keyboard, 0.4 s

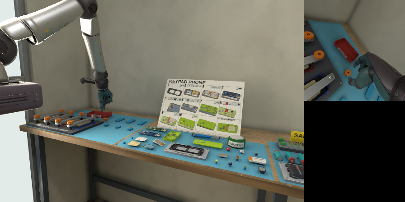R -290 245 1140, 0 100 -1, -4 1 100, 23, tips 15 20 124, 15 74 125, 6 43 74, -10 40 66, -21 40 59. Base. Camera 1130, 0 17 99, 100 -2 0

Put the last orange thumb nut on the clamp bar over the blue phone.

> d3 f10 w5
